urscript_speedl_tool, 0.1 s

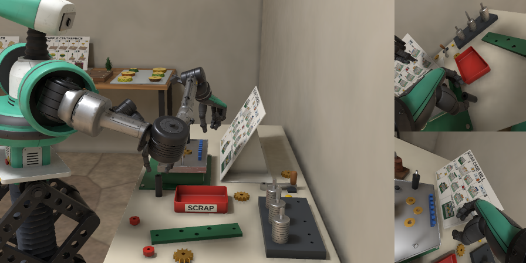R 45 478 1435, -1 100 1, 67 0 74, 32, tips 15 23 124, 23 70 125, 7 70 125, -10 40 66, -22 39 60. L -128 586 1326, 0 100 0, -100 0 1, 44, tips 15 -17 125, 24 -76 125, 7 -76 125, -10 -40 66, -21 -39 60. Base. Camera 692, 0 33 95, 100 0 0

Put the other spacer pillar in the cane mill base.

speedl(in_tool([0.000, 0.000, 0.000, 0.00, 0.00, 0.00]), a=5) # right
rq_move(171) # right
set_thumb([0.000, 0.000, 0.000]) # right
set_index([0.000, 0.000, 0.000]) # right
set_middle([0.000, 0.000, 0.000]) # right
set_ring([0.000, 0.000, 0.000]) # right
set_little([0.000, 0.000, 0.000]) # right
speedl(in_tool([0.000, 0.000, 0.000, 0.00, 0.00, 0.00]), a=5) # left
rq_move(139) # left
set_thumb([0.000, 0.000, 0.000]) # left
set_index([0.000, 0.000, 0.000]) # left
set_middle([0.000, 0.000, 0.000]) # left
set_ring([0.000, 0.000, 0.000]) # left
set_little([0.000, 0.000, 0.000]) # left
set_base([0.000, 0.000, 0.00])
